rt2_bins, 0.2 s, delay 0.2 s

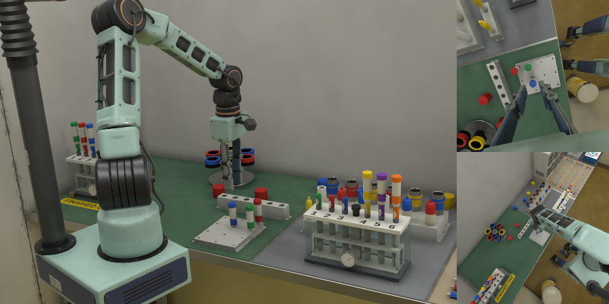R 449 142 1023, -1 0 -100, -96 -28 1, 32. Base. Camera -589 -1055 1640, 62 72 -32, 74 -67 -7

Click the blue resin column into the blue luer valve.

0 128 129 117 128 128 128 195 128 128 128
